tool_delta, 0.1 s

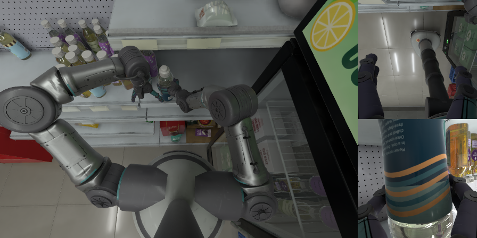R -56 549 402, -54 34 77, -82 0 -58, 57, tips 0 -34 96, 8 34 97, -8 34 97. L -109 462 268, 0 100 0, 100 0 -8, 83, tips 0 50 96, 8 -49 97, -8 -49 97. Camera 683, 0 92 39, 100 0 0

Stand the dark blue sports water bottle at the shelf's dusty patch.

R495501497500500500485t500531492i500473495m500474496 L500500500
